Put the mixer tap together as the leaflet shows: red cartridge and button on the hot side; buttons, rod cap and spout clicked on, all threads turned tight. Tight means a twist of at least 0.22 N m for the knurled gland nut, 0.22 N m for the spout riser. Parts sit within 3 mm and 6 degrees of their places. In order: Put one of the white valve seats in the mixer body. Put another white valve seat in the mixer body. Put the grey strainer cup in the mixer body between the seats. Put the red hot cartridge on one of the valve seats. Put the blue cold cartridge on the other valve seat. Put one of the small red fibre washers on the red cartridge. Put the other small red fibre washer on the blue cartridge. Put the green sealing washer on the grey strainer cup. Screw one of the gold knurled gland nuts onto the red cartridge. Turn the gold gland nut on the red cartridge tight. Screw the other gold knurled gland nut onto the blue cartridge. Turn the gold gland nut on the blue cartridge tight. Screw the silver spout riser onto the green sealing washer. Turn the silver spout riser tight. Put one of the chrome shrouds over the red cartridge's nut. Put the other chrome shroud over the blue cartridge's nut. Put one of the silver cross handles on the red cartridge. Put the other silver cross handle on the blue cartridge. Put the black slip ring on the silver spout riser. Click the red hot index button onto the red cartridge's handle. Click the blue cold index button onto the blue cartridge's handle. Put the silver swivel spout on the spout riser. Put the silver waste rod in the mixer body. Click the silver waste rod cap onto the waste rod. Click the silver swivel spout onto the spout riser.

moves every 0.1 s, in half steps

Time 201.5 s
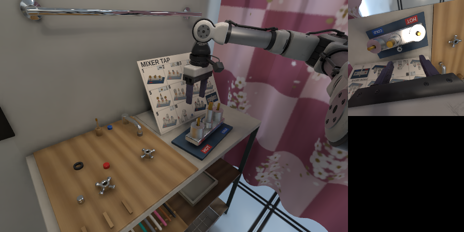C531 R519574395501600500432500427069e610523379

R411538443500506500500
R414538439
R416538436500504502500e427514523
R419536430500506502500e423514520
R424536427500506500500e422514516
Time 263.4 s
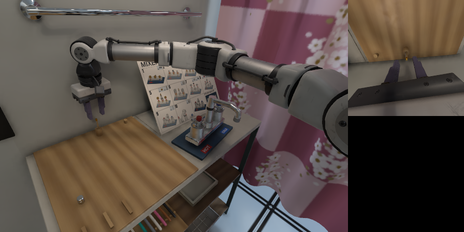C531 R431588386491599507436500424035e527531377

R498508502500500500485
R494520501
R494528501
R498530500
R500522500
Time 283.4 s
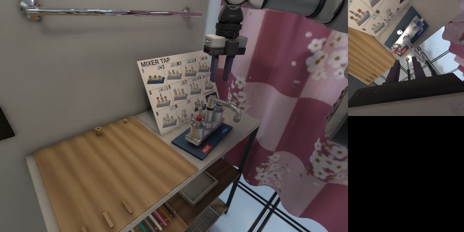C531 R535549383500600500597500526032e624503366

hold
R500514512500488500510
R500530524500476500500
R501536529500466500500
R501532527500462500500e498530510
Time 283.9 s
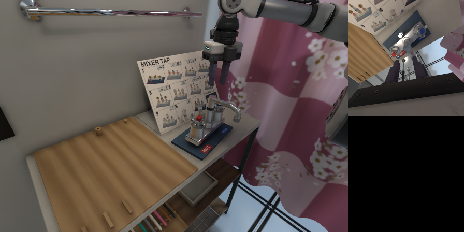C531 R535553388500600500592500540033e623508368

R500532522500462500500e499526508
R500534522500464500500e501524506
R500534520500470500500
R499532514502478500500
R499522506
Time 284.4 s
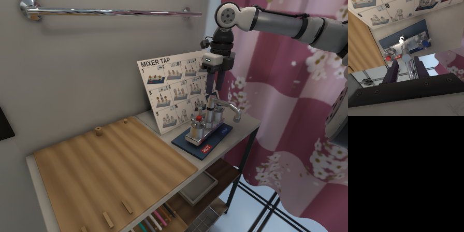C531 R535563393500600501575499566042e623515370

R500510502500496500500
hold
hold
hold
R500508498507500505500
R501518496510498510500
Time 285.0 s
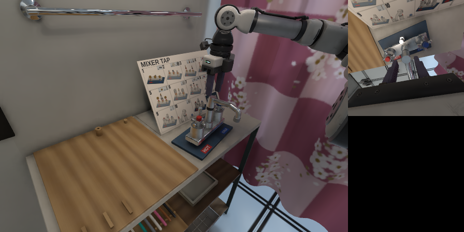C531 R535564393499600502574499567042e624517370

R500528498508498510500
R500536502
R500538502500500500500e502516500
R498532502e500510502
R498520500e502506500
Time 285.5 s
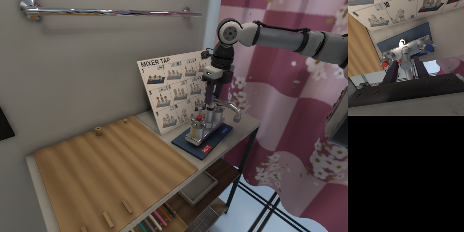C531 R535572393495600506574500567042e626522369

R500510500
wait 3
R500500500500500500460
R500500500500500500460
R500500500500500500460
hold
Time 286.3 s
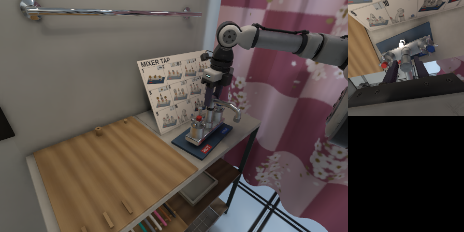C531 R535574393495600506574500567035e626522369

hold
R500500500500500500471
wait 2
R500498500498500498500
R500496500495498495500
R500490500493492493500
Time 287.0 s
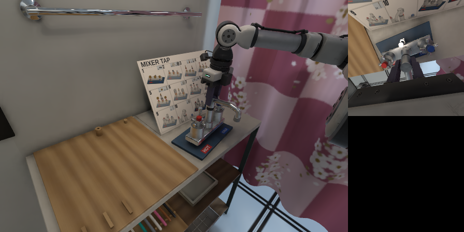C531 R535574393496600504574500568027e626522369

R498482500493488493500
R498478500495486495500
R500476500496484497500
R500478500500488500500
R502486500500494500500
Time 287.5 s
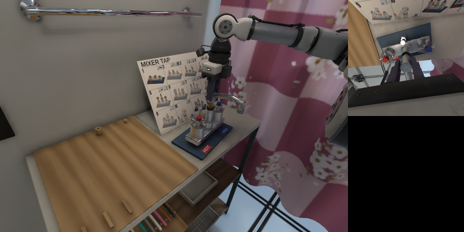C531 R535568393500600501565500576027e623519371

hold
R500498500
hold
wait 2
R500506500500498500500
R500512500500496500500
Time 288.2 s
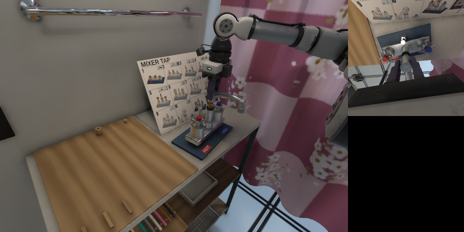C531 R535569393500600501564500577027e623520371

R500514500
R500514498
R500520498e500502500
R500524500
R500522500
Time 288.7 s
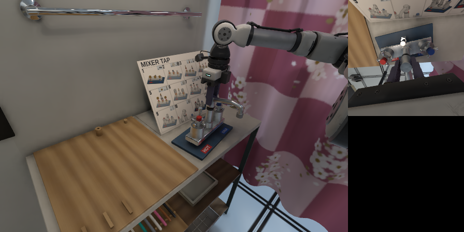C531 R535574393500600501563500578027e623521371

R500518500
R500518500
R500524500
R500524500
hold
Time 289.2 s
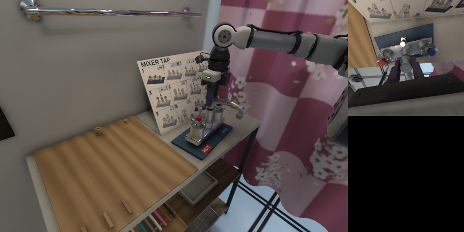C531 R535575393499600501563500578027e624523371

hold
hold
R500512498
R500506498
R500498498
R500494500
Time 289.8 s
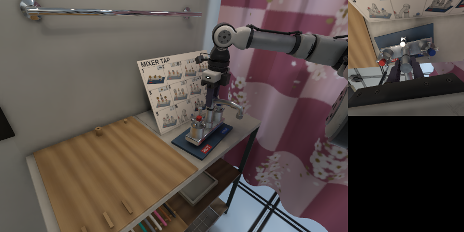C531 R535575393499600501563500578027e624523371

R500492500
hold
hold
R500496498
R500498498
hold
R500500500
hold
hold
R500500500500500500518
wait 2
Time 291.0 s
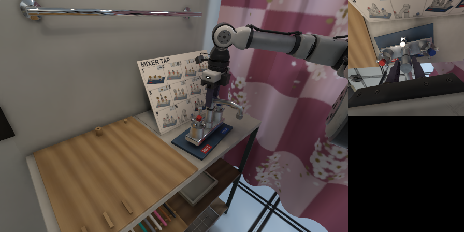C531 R535575393499600501563500578038e624523371

hold
hold
hold
R500488498
R500468498e496478499
R500448500e494466499
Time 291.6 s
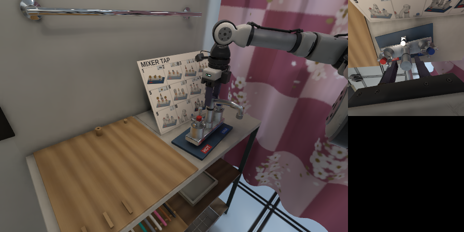C531 R535572393499600501563500578045e624521371

R500434502e494464499
R500426502e494466499
R500426500e494462497
R500434498
R500448500
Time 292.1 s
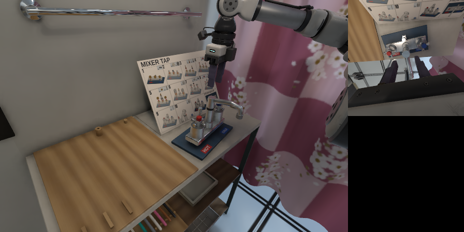C531 R535555393499600501563500578045e622512370

R502468502
R500484502
R500494500
hold
hold
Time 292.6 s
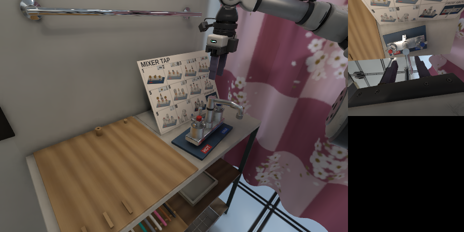C531 R535549393499600501563500578045e622510370

hold
hold
hold
hold
hold
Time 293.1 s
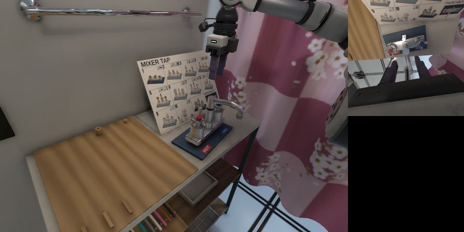C531 R535549393499600501563500578045e622510370

hold
hold
hold
hold
hold
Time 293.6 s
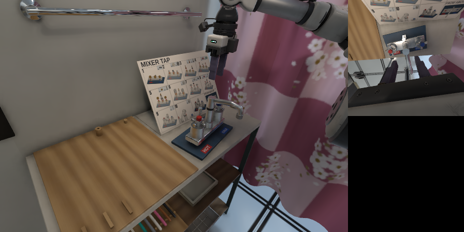C531 R535549393499600501563500578045e622510370

done
